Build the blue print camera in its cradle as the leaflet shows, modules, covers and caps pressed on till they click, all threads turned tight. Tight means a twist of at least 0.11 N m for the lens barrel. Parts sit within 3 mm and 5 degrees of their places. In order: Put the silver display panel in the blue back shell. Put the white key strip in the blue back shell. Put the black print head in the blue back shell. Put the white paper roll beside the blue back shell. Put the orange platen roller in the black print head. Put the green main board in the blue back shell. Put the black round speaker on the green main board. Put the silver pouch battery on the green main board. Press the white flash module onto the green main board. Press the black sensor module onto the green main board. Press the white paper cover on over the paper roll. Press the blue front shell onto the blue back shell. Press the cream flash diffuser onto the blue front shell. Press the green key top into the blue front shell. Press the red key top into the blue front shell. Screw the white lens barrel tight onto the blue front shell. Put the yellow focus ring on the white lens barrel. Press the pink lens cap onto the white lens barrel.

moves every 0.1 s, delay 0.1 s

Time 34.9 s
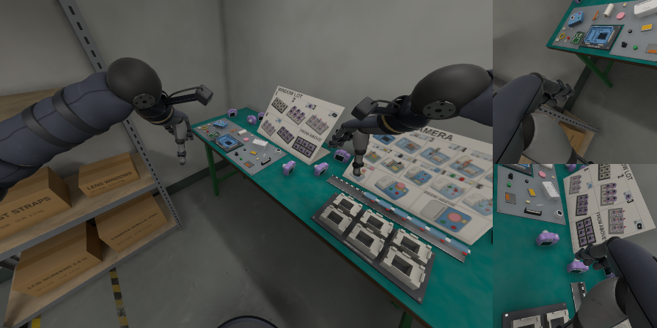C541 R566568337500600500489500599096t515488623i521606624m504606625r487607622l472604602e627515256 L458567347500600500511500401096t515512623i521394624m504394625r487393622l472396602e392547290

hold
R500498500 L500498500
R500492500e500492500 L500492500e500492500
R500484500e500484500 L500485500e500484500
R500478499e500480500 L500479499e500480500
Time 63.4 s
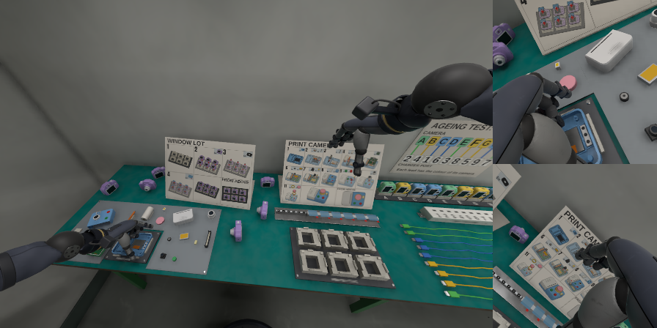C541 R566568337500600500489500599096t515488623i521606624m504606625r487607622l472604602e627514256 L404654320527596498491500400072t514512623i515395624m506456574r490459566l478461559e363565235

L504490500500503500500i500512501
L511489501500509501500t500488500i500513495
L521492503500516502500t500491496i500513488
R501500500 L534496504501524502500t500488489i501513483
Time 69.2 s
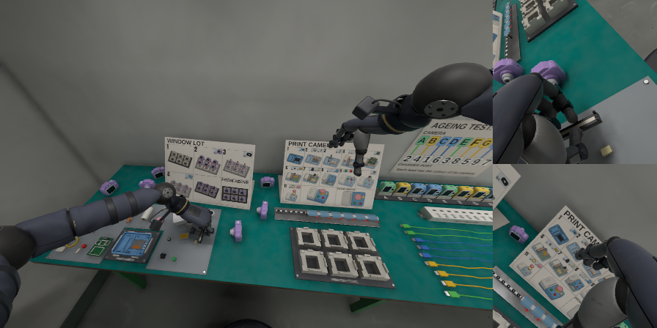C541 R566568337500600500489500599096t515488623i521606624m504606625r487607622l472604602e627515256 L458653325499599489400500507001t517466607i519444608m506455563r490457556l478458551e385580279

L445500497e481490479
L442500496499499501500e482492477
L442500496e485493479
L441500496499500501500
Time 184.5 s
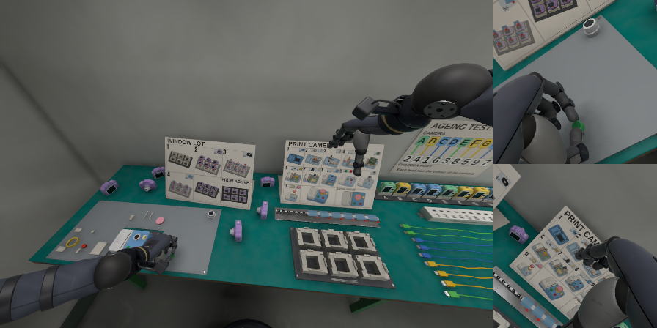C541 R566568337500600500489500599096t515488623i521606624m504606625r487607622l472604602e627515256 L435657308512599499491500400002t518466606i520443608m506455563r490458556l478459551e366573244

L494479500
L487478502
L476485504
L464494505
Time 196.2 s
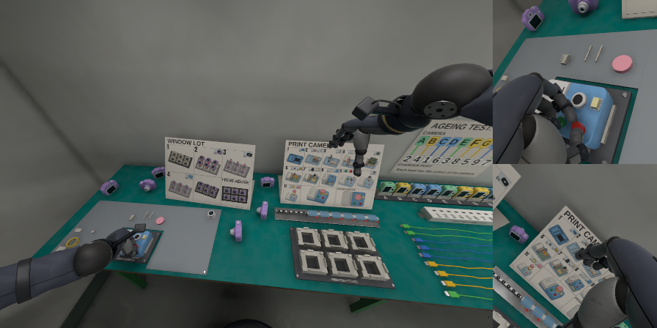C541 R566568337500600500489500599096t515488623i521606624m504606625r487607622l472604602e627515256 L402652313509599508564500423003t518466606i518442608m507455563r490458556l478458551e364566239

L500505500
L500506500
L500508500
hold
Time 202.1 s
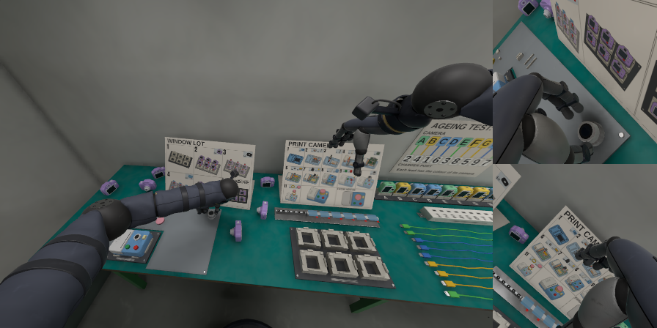C541 R566568337500600500489500599096t515488623i521606624m504606625r487607622l472604602e627515256 L462654352500600500594500466038t515479624i524426625m506427625r490460566l478461560e421586301

L500511500
L500509500
L500505499
hold
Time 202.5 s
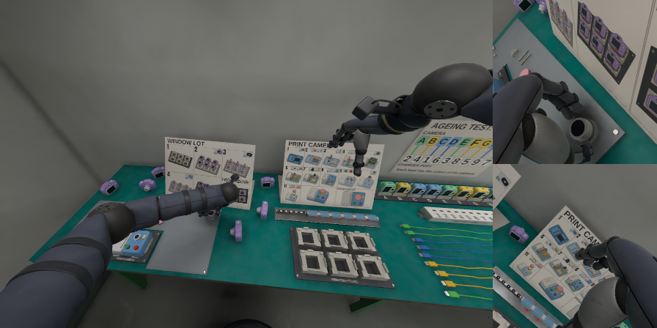C541 R566568337500600500489500599096t515488623i521606624m504606625r487607622l472604602e627515256 L462658352500600500594500466038t515479624i524426625m506427625r490460566l478461560e422588300

hold
Lt500495500i500504500m500504500
Li500505500m500505500
Lt500495500i500505500
Lt500496500i500505500m500505500
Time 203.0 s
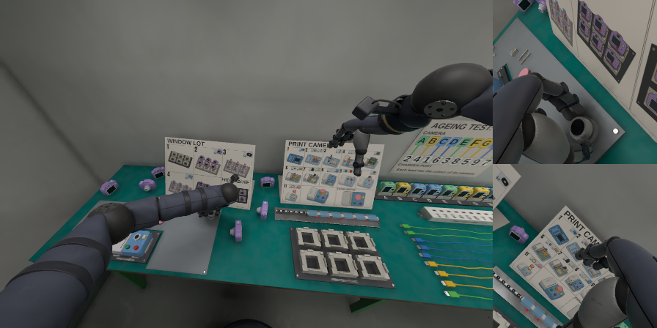C541 R566568337500600500489500599096t515488623i521606624m504606625r487607622l472604602e627515256 L462658352500600500594500466032t515476624i524429625m506430625r490460566l478461560e422589300

Lt500496500i500505500m500505500
Lt500496500i500505500m500505500
Lt500501500i500505500m500502500
Lt500489497i499505498m500504498r500500499l501500499
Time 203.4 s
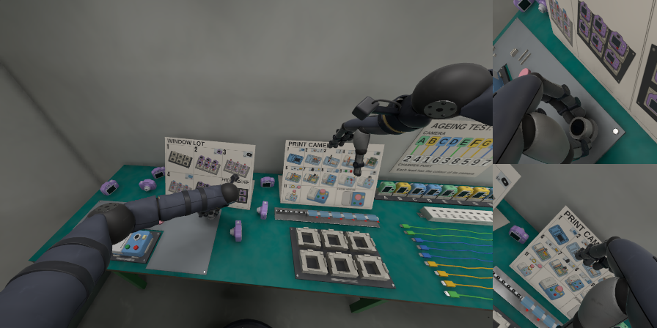C541 R566568337500600500489500599096t515488623i521606624m504606625r487607622l472604602e627515256 L462658352500600500594500466024t515473625i524434626m506435625r490460566l478461560e422589300

Lt502477493i498509497m500509496r500500497l501500497
L500500500t502475492i498509497m500509496
Lt502479493r500500497
L500498500t502479493i499511497m500510496r500500497l500500498
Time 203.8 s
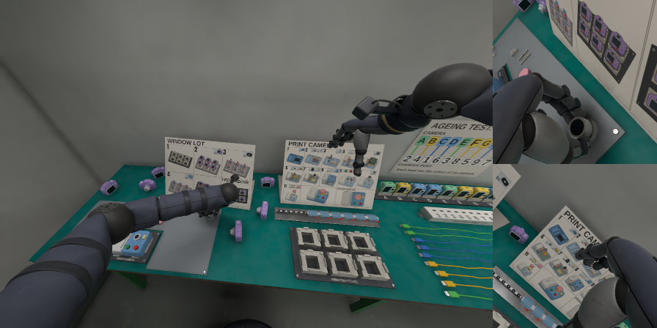C541 R566568337500600500489500599096t515488623i521606624m504606625r487607622l472604602e627515256 L462658352500600500594500466020t515471624i524436625m506435625r490460564l479461557e422589300

L500496500l500500498
L500492500r500500497l501500498
L500488500r500500497l501499498
L500485500e497490503
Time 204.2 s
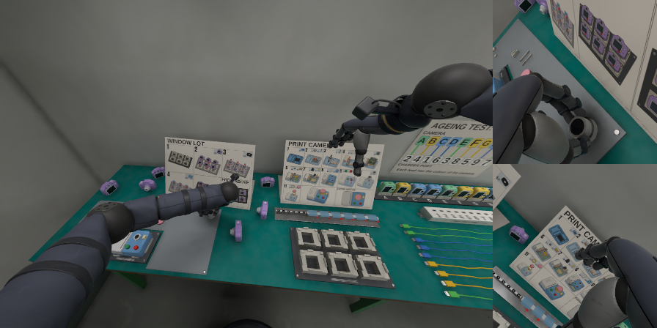C541 R566568337500600500489500599096t515488623i521606624m504606625r487607622l472604602e627515256 L463656352500600501594500466020t515470624i525436625m507435625r490460561l479461555e422588300

L499485500r500499497l500500498
L500490500l500500498
hold
hold
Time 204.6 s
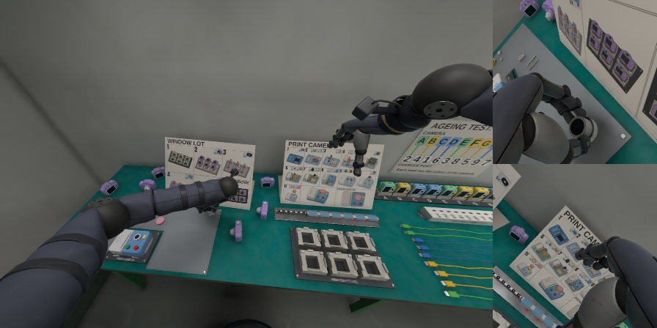C541 R566568337500600500489500599096t515488623i521606624m504606625r487607622l472604602e627515256 L462651352500600501594500466020t515470624i525436625m507435625r491459558l479460553e421585301

Lt503479493r499499499l500499499
L500499500
L500492500
L499484499r500498499l500499499
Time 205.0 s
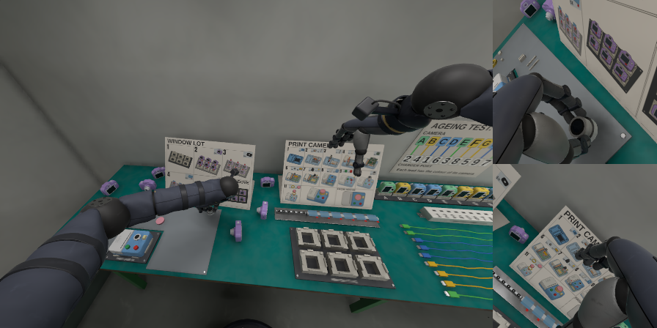C541 R566568337500600500489500599096t515488623i521606624m504606625r487607622l472604602e627515256 L463650352500600500594500466020t516470624i525436625m507435625r490458556l479459551e421585301

L494478497500498500500
L488477495500495500500e488482502
L477485490499491500500e481478500
L466494484499487500500t503478492i497512496m499511496e474480495
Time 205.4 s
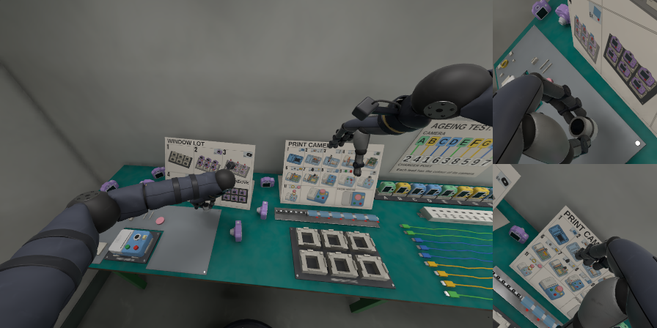C541 R566568337500600500489500599096t515488623i521606624m504606625r487607622l472604602e627515256 L459641351500600501596500471020t516470624i525436625m507435625r490457556l478458550e417580301

L455499479500483500500t503476492m499512496e467490487
L448499476500481500500t503473490i497514495m499513495e462495481
L445500474499480500500t503472489i498515495m499514494e461490479
L444500474499479500500t503470488e463490477
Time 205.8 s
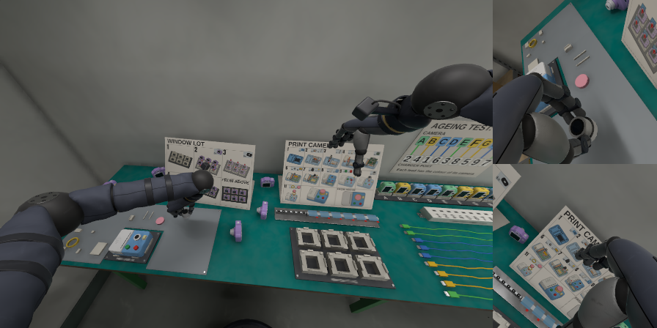C541 R566568337500600500489500599096t515488623i521606624m504606625r487607622l472604602e627515256 L438641341500600501600500497020t516470624i524436625m506436625r490457556l478458550e403574296

L445500475500479500500m500514494e464496472
L445500475500480500500t503474490i497514495m500512495e466496470
L448500476499481500500t502477492i497512496m500511496
L453500479499482500500t502478492
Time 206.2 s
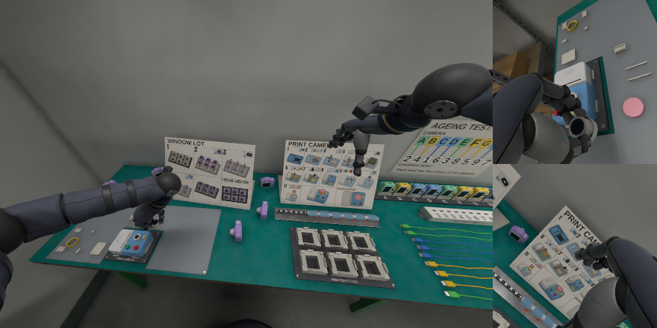C541 R566568337500600500489500599096t515488623i521606624m504606625r487607622l472604602e627515256 L414640330500600501596500528020t516470624i524436625m506436625r490457556l478458550e386571284

L464503483499486501500t502476492
L476506488500491501500t501479493i499511496m500510496
L487508494500495500500
L495508498
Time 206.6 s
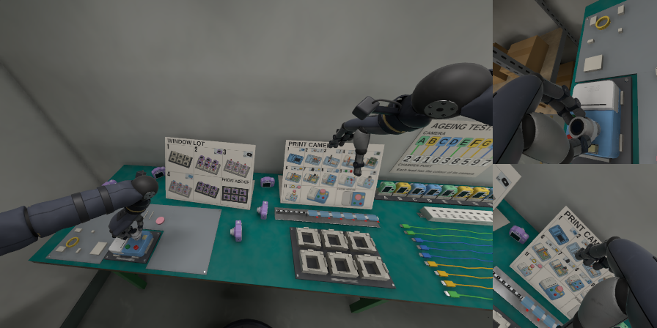C541 R566568337500600500489500599096t515488623i521606624m504606625r487607622l472604602e627515256 L400642323500600500589500546020t516470624i524436625m505436625r490457556l478458550e378571274

hold
L500501500
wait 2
L500502501
L500505501
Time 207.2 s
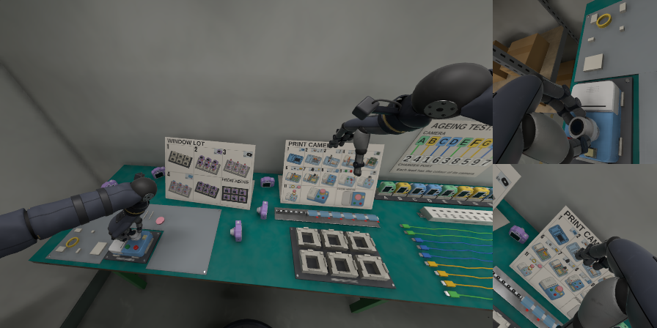C541 R566568337500600500489500599096t515488623i521606624m504606625r487607622l472604602e627515256 L399644323500600500589500546020t516470624i524436625m505436625r490457556l478458550e378571273

L500506501
L500505500
L500504500
L501504500
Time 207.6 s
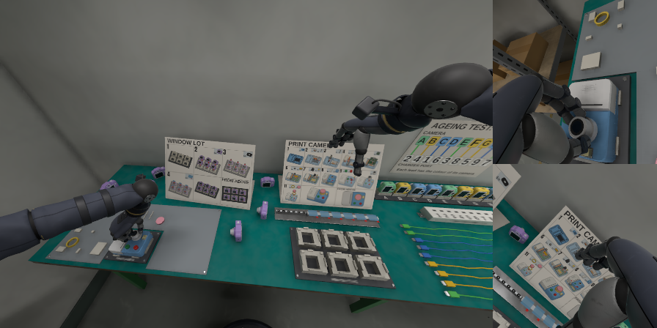C541 R566568337500600500489500599096t515488623i521606624m504606625r487607622l472604602e627515256 L399646323500600500589500546020t516470624i524436625m505436625r490457556l478458550e378572274

hold
Lt502476491i498512496m500511495
Lt502474490i498514496m500513494
Lt502471488i497515495m500514494
R500500500 L500502500500501500500
L500502500500511500500
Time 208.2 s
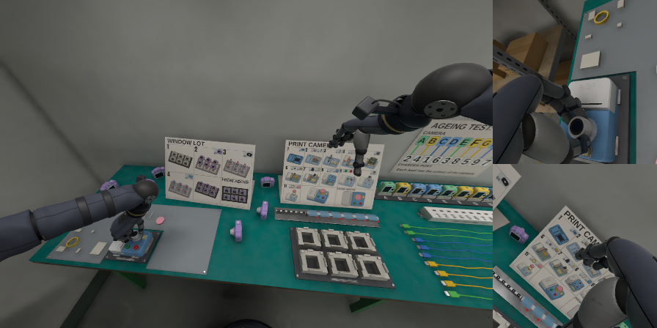C541 R566568337500600500489500599096t515488623i521606624m504606625r487607622l472604602e627515256 L399647323500600500589500546019t516470624i524436625m505436625r490457556l478458550e379573274

L500502500500523500500e493493492
L500502500500536499500
L500502500500547499500
L500502499500552500500e481487470
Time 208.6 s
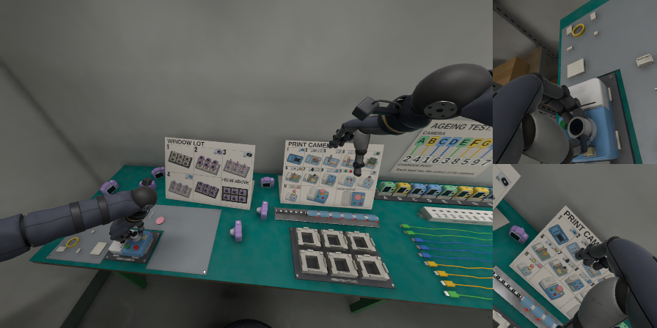C541 R566568337500600500489500599096t515488623i521606624m504606625r487607622l472604602e627515256 L399647323500600500599500515019t515470624i523436625m505436625r490457556l478458550e376571270

L500502499500553500500
L500502500500553500500
L499502500500553500500
L499502499500553499500e487487458
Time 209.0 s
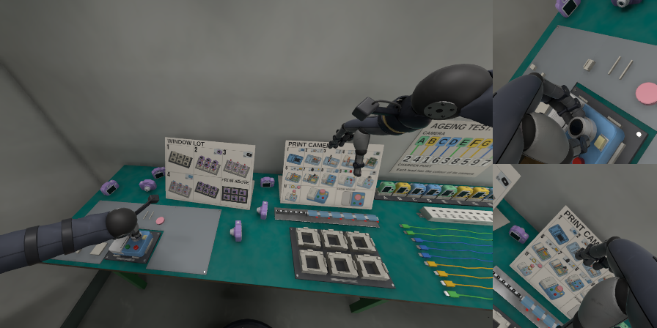C541 R566568337500600500489500599096t515488623i521606624m504606625r487607622l472604602e627515256 L399647323500600500580500440019t515470624i523436625m505436625r490457556l478458550e367565255

L499502500500551499500
L499502500500544500500
L499503499500537500500
L499503500500534499500e498493492
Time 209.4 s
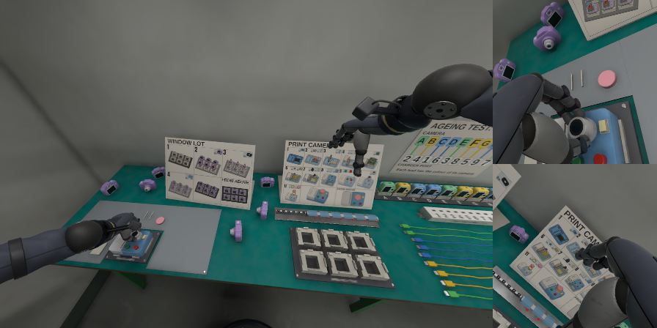C541 R566568337500600500489500599096t515488623i521606624m504606625r487607622l472604602e627515256 L399647323499600499519500402019t515470624i523436625m505436625r490457556l478458550e363561240

R499500501 L499502499500529499500
L499502500500523499500
L499503500500520500500
L499502500500520500500
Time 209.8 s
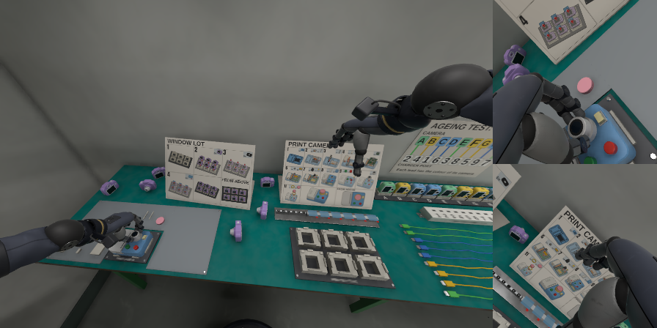C541 R566568337500600500489500599096t515488623i521606624m504606625r487607622l472604602e627515256 L399647323500600500475500403019t515470624i523436625m505436625r490457556l478458550e363558237

L499502500500520500500
L499503500500522500500
L499502501500524500500e502509505
L499502501500525500500
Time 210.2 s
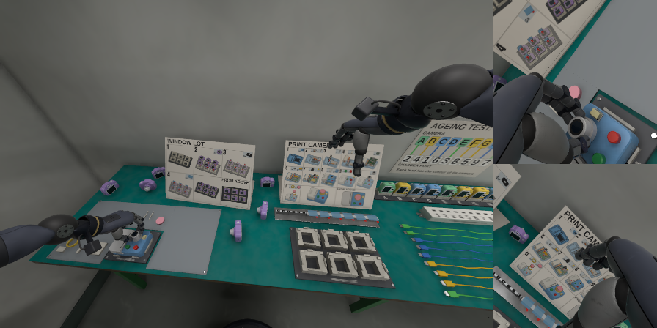C541 R566568337500600500489500599096t515488623i521606624m504606625r487607622l472604602e627515256 L398647323500600500447500415019t515470624i523436625m505436625r490457556l478458550e363557239

R500500501 L499502501500526500500e503513510
L500502501500532500500
L500503501500543500500
L500502502499550500500
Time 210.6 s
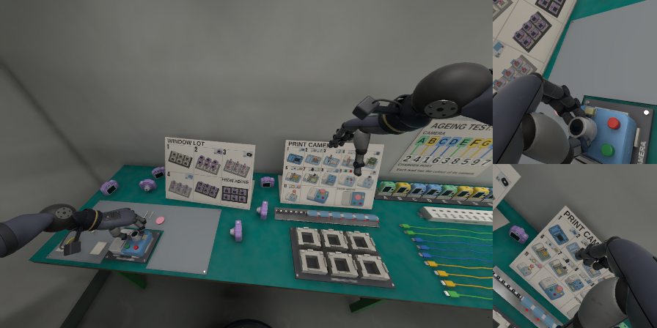C541 R566568337500600500489500599096t515488623i521606624m504606625r487607622l472604602e627515256 L398647323499600500417500445019t516470624i523436625m505436625r490457556l478458550e364562244

L500502502499552499500
L500502502500553499500
L501502501500553500500
L501502501500553501500t500471488
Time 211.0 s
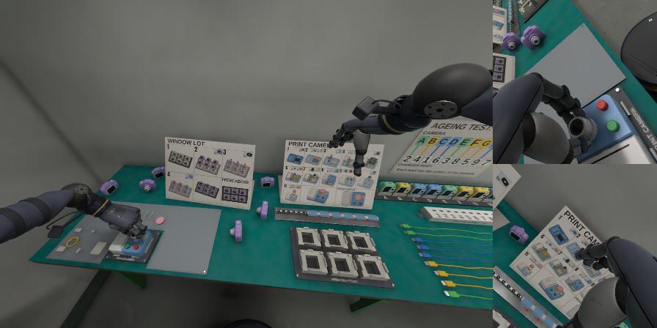C541 R566568337500600500489500599096t515488623i521606624m504606625r487607622l472604602e627515256 L398647323500600501402500519019t516470624i523436625m505436625r490457556l478458550e370567260

L501502502499553501500e524502539
L501502502499553501500e523496536
L501502501500553500500
L501502501500547500500e514495519
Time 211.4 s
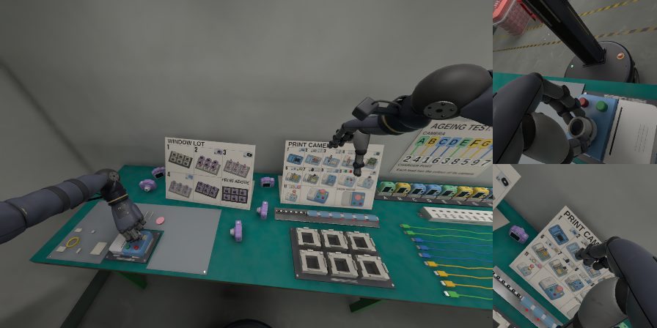C541 R566568337500600500489500599096t515488623i521606624m504606625r487607622l472604602e627515256 L398647323500600500445500584019t516470624i523436625m505436625r490457556l478458550e379568276

L501502501499536500500
L501501501499523500500t500485496i499508498m500507498
L501499501500510500500t501500500i500501500m500501500
L501498500t500502500i500499500m500499500
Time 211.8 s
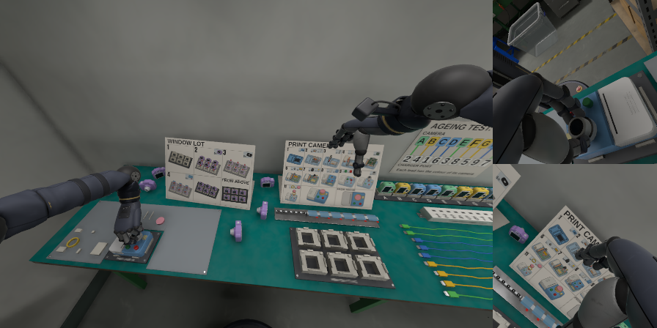C541 R566568337500600500489500599096t515488623i521606624m504606625r487607622l472604602e627515256 L398648323501600500497500600020t515470624i523436625m505436625r490457556l478458550e383566281

Lt500503500i500498500m500498500
L501499501500494500500t500503500i500497500m500496500
R500500500 L500498500500483500500t500507500i500493500m500493500r500501502l500501501
L499497499500470500500i500493500m501493500r500504504l501502505
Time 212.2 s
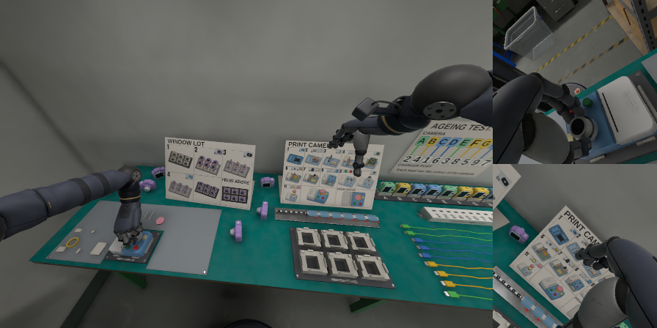C541 R566568337500600500489500599096t515488623i521606624m504606625r487607622l472604602e627515256 L399647323500600500495500600026t516474624i524432626m505433625r490457556l478458550e383566281

L499497499500458500500t499504500i500495500m501496500r500501505l500502504e489501487
L499499499500450500500i500499500r500501503l501502504
L499500499500447500500r500499505l500501504
L499500499500447500500e479498468
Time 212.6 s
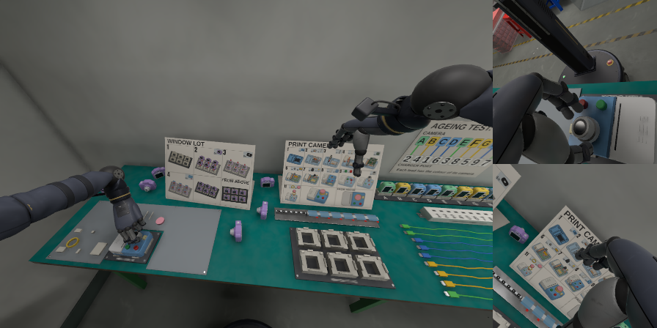C541 R566568337500600500489500599096t515488623i521606624m504606625r487607622l472604602e627515256 L399646323500600500440500580038t515479624i524426626m506427625r490459560l478460555e378567275

L500499499501448500500l500499503
L500499499501448500500r500500502l501500502
L500500499501447499500
L500500499501447499500e484490456
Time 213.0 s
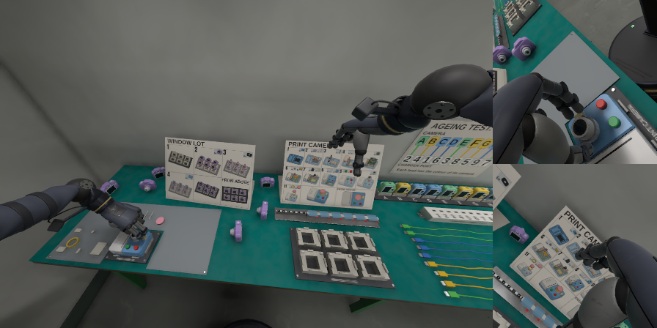C541 R566568337500600500489500599096t515488623i521606624m504606625r487607622l472604602e627515256 L398646323499600499401499512038t515479624i524427626m506427625r490459564l479461559e369566259

L500500499501448500500r500501501
L501499500501454500500
R501500500 L502499499501465500500
L501500500501472500500
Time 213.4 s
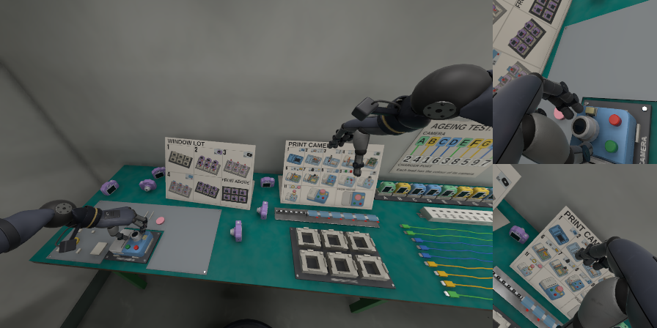C541 R566568337500600500489500599096t515488623i521606624m504606625r487607622l472604602e627515256 L398646323500600499421499439038t515479624i524427626m506427625r490460566l479461559e364562242

L500500500500474500500
L501500499500475500500
L501500499501476500500
L500500499500476500500
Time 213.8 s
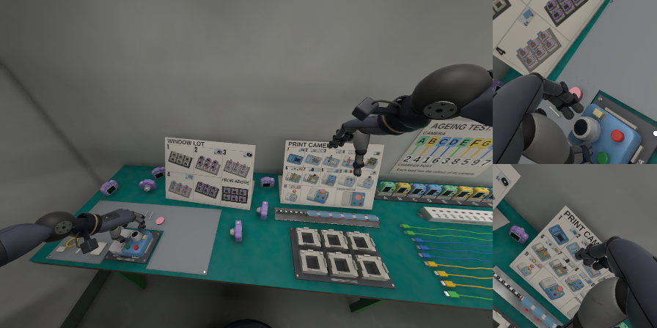C541 R566568337500600500489500599096t515488623i521606624m504606625r487607622l472604602e627515256 L398646323500600499452499413038t515479624i524427626m506427625r490460566l479461559e363560236

L501500500500476500500
L501500501500476500500
L500500501500473500500
L500500501500468500500
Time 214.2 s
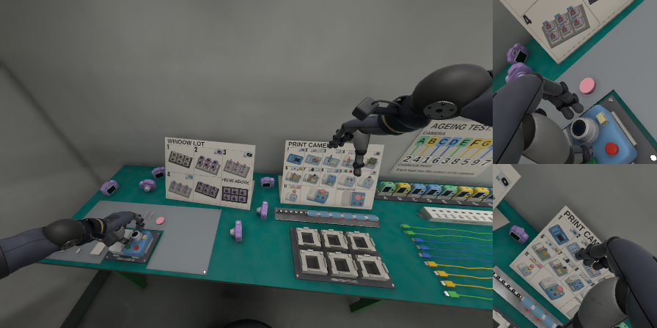C541 R566568337500600500489500599096t515488623i521606624m504606625r487607622l472604602e627515256 L399646322500600499486499401038t515479624i524427626m506427625r490460566l479461559e363561235

L500499501501465500500
L500499501501459500500e504508522
L501500500500452500500
L500500501500448501500
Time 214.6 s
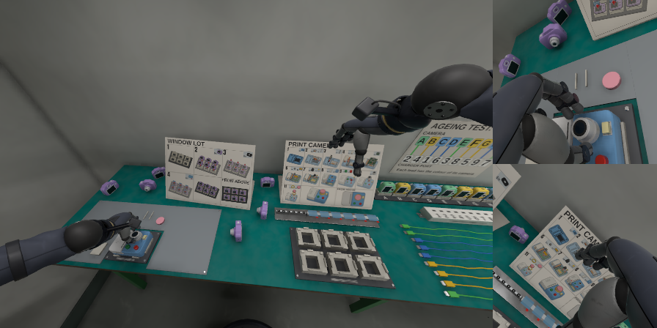C541 R566568337500600500489500599096t515488623i521606624m504606625r487607622l472604602e627515256 L399646323501600500539500408038t515479624i524427626m506427625r490460566l479461559e364564241

L501501500499447501500e515513546
L501502500499447500500
L500502501499448500500
L500503499498456500500
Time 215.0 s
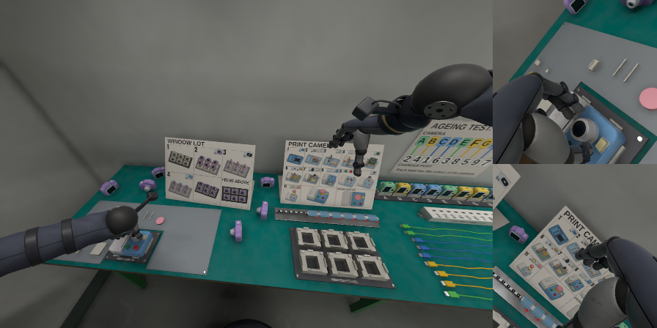C541 R566568337500600500489500599096t515488623i521606624m504606625r487607622l472604602e627515256 L399646323500600501593500464038t515479624i524427626m506427625r490460566l479461559e370570258

L501502499498468500500t500498500i500503500m500503500e513507522
L501502500499482500500t500495500i500506500m500505500
Lm500505500
L500500499499499500500t500496500i500506500m500505500
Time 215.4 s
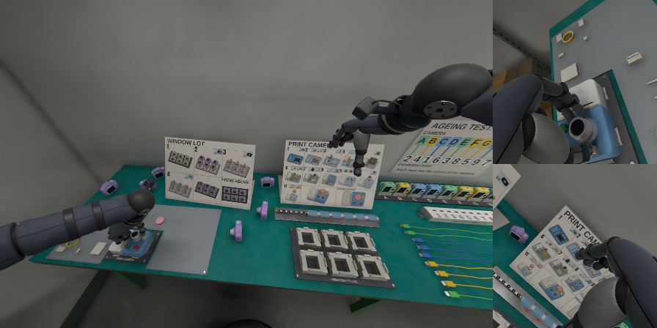C541 R566568337500600500489500599096t515488623i521606624m504606625r487607622l472604602e627515256 L399647323500600500599500513033t515478624i524429626m506429625r490460566l479461559e375574268

Lt500496500i500506500m500505500
L500500500500500500500t500496500i500506500m500505500
Lt500496500i500501500m500506500
Li500504499m500502499
